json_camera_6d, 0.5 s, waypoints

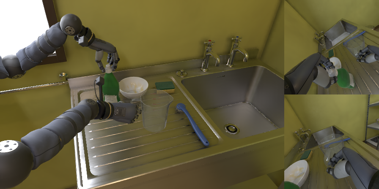R -41 52 895, 19 1 98, 97 14 -19, 6, tips 15 34 125, 21 54 125, 4 56 126, -13 51 122, -28 52 109. L -135 -107 889, 5 79 61, -92 27 -28, 23, tips 14 -24 125, 21 -62 126, 4 -61 126, -12 -54 122, -28 -56 109. Camera 669, 0 -80 -60
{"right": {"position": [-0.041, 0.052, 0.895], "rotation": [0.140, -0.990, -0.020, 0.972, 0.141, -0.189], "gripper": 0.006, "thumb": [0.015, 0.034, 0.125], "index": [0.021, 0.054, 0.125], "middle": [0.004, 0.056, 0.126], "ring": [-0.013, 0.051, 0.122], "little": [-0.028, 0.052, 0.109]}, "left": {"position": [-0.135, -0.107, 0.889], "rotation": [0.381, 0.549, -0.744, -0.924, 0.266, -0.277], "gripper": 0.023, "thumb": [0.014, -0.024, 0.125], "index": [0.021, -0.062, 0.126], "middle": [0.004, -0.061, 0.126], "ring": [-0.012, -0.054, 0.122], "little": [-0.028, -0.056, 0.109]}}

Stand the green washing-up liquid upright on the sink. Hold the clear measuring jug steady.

{"right": {"position": [-0.041, 0.052, 0.894], "rotation": [0.141, -0.990, -0.022, 0.972, 0.143, -0.189], "gripper": 0.000, "thumb": [0.016, 0.045, 0.122], "index": [0.021, 0.051, 0.124], "middle": [0.004, 0.053, 0.125], "ring": [-0.013, 0.048, 0.121], "little": [-0.028, 0.052, 0.109]}, "left": {"position": [-0.135, -0.109, 0.886], "rotation": [0.380, 0.550, -0.744, -0.924, 0.266, -0.276], "gripper": 0.008, "thumb": [0.017, -0.046, 0.119], "index": [0.020, -0.047, 0.121], "middle": [0.004, -0.054, 0.123], "ring": [-0.012, -0.054, 0.122], "little": [-0.028, -0.056, 0.109]}}
